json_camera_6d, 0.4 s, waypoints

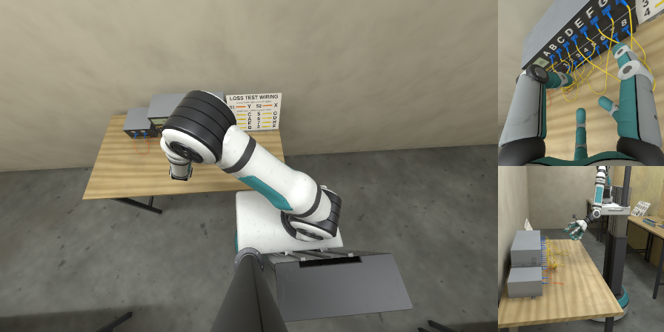R -316 -100 857, -21 -48 85, 4 87 50, 59, tips 0 -35 143, 80 -26 149, 23 32 142, -23 32 142, -80 -26 149. Base. Camera 950, 0 -41 -91
{"arm": {"position": [-0.316, -0.100, 0.857], "rotation": [0.976, -0.139, 0.166, 0.039, 0.867, 0.497], "gripper": 0.059, "thumb": [0.000, -0.035, 0.143], "index": [0.080, -0.026, 0.149], "middle": [0.023, 0.032, 0.142], "ring": [-0.023, 0.032, 0.142], "little": [-0.080, -0.026, 0.149]}, "base": [0.000, 0.000, 0.000]}

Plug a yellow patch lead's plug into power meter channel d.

{"arm": {"position": [-0.313, -0.057, 0.829], "rotation": [0.897, -0.350, 0.269, 0.197, 0.863, 0.466], "gripper": 0.057, "thumb": [0.000, -0.037, 0.139], "index": [0.113, -0.037, 0.129], "middle": [0.022, 0.029, 0.138], "ring": [-0.021, 0.030, 0.138], "little": [-0.113, -0.037, 0.129]}, "base": [0.000, 0.000, 0.000]}
